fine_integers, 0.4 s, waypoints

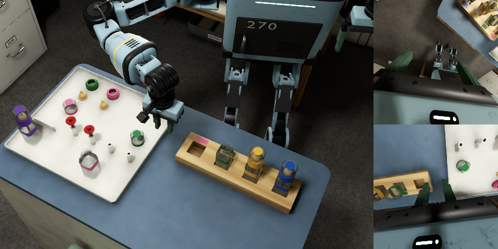R 431 -320 958, 1 -1 -100, -31 -95 0, 32. L 273 207 1197, 0 0 -100, 0 -100 0, 110. Base. Camera 1186 -163 2019, -59 -7 -81, -12 99 0
43057,-31998,95812,30984,-4862,95,3163,27285,20671,119692,31379,-10,43,11000,0,0,0

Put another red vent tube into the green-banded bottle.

41711,-46226,92523,31013,-4264,86,3163,27275,20653,119670,31386,-10,43,11000,-3,2,-1
